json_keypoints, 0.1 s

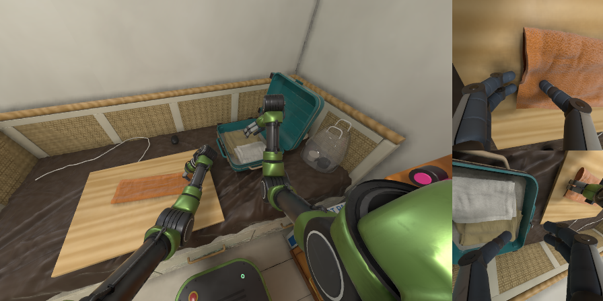R 668 -350 266, 29 42 -86, -27 90 35, 52, tips 0 -35 145, 12 34 147, -12 34 147. L 636 2 39, 7 12 -99, 13 98 13, 37, tips 0 28 146, 12 -28 147, -12 -25 147. Base. Head -18 46. Camera 110 -27 793, 66 -21 -72, -31 -95 0
{"right": {"points": [633.5, -400.1, 369.6, 677.6, -382.1, 253.8, 658.5, -317.5, 278.8], "thumb": [0.0, -35.0, 145.4], "index": [11.5, 33.8, 146.7], "middle": [-11.5, 34.1, 146.7]}, "left": {"points": [627.6, -12.1, 157.8, 639.8, 30.5, 42.6, 632.3, -25.8, 35.3], "thumb": [0.0, 27.7, 145.7], "index": [11.5, -28.1, 146.7], "middle": [-11.5, -25.3, 146.9]}, "base": [0.0, 0.0, 0.000], "head": [-0.313, 0.803]}

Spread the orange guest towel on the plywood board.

{"right": {"points": [633.8, -400.0, 369.4, 678.0, -382.1, 253.6, 658.8, -317.3, 278.7], "thumb": [0.0, -35.2, 145.4], "index": [11.5, 34.0, 146.7], "middle": [-11.5, 34.2, 146.6]}, "left": {"points": [626.9, -12.7, 153.4, 639.0, 29.1, 39.0, 632.7, -18.2, 31.3], "thumb": [0.0, 22.8, 145.7], "index": [11.5, -23.2, 146.6], "middle": [-11.5, -19.5, 146.9]}, "base": [0.0, -0.1, 0.000]}
